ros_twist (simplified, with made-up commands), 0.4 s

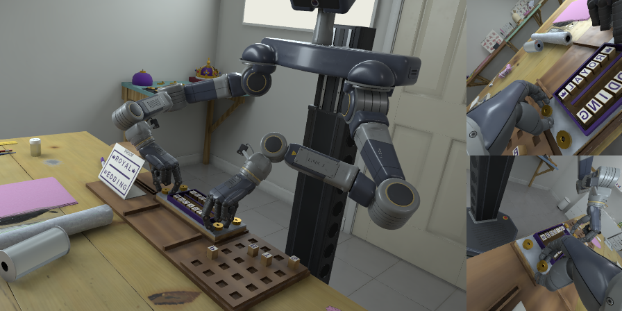R 463 -154 51, -2 6 -100, -47 88 6, 27, tips 16 26 124, 24 68 126, 6 68 125, -10 40 64, -22 39 58. L 464 93 52, 5 -2 -100, -97 24 -6, 27, tips 15 -25 125, 24 -68 126, 6 -68 125, -10 -40 64, -21 -39 59. Base. Camera 1062 742 530, -66 -69 -32, -74 66 10

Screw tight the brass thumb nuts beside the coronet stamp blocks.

right_twist: {linear: {x: 0.002, y: 0.000, z: 0.001}, angular: {x: 0.00, y: 0.00, z: 0.37}}
right_gripper: {position: 0.006}
right_thumb: {thumb_x: 0.000, thumb_y: 0.012, thumb_z: -0.003}
right_index: {index_x: 0.000, index_y: -0.007, index_z: -0.003}
right_middle: {middle_x: 0.000, middle_y: -0.005, middle_z: -0.003}
right_ring: {ring_x: 0.000, ring_y: 0.000, ring_z: -0.001}
right_little: {little_x: 0.000, little_y: 0.000, little_z: 0.000}
left_twist: {linear: {x: 0.000, y: 0.001, z: 0.000}, angular: {x: -0.01, y: -0.01, z: 0.39}}
left_gripper: {position: 0.006}
left_thumb: {thumb_x: 0.000, thumb_y: -0.014, thumb_z: -0.004}
left_index: {index_x: 0.000, index_y: 0.007, index_z: 0.000}
left_middle: {middle_x: 0.000, middle_y: 0.005, middle_z: -0.002}
left_ring: {ring_x: 0.000, ring_y: -0.001, ring_z: -0.001}
left_little: {little_x: 0.000, little_y: 0.000, little_z: 0.000}
cmd_vel: {linear: {x: 0.000, y: 0.000}, angular: {z: 0.000}}
